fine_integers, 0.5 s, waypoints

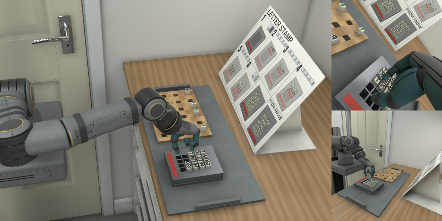R 499 -172 72, 0 0 -100, 99 13 0, 18, tips 13 19 104, 13 60 105, 6 37 60. Base. Camera 231 -1017 913, 19 76 -63, 98 -22 3
49865,-17207,7241,20750,23571,-49,1761,1289,1854,10426,1282,6033,10550,554,3716,5980,0,0,0

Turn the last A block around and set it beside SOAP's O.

49751,-16403,7287,20010,24224,-37,1732,1303,1908,10424,1274,6002,10550,552,3701,6171,19,0,2
